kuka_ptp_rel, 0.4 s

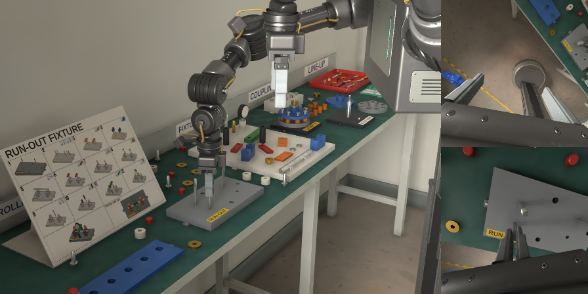R joints 77 -3 -111 60 -66 -1 -21, 549 -32 56, 0 0 -100, -8 -100 0, 7. L joints 145 47 -124 128 -76 33 164, 400 330 442, 0 0 -100, 0 -100 0, 110. Torso joints 885. Base. Camera 487 1482 781, 2 -93 -37, -100 -2 0

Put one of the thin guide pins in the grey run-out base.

R: PTP_REL {A1 0.10, A2 0.01, A3 0.04, A4 0.13, A5 -0.15, A6 0.00, A7 0.09}
R: GRIP(20.4)
L: PTP_REL {A1 0.04, A2 0.01, A3 0.04, A4 0.11, A5 0.02, A6 0.01, A7 0.12}
